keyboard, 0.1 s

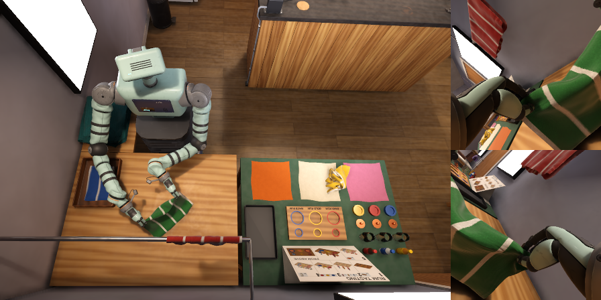R -361 1345 115, 35 85 -38, 57 -52 -63, 0, tips 13 33 103, 18 44 104, 2 40 105. L -206 1346 257, 36 85 -38, -57 52 63, 0, tips 14 -36 102, 18 -47 104, 4 -46 104. Base. Camera 1495, 4 93 37, 100 -4 0

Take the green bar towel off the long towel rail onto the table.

R> a5 f6 w6 L> a5 f7 w5
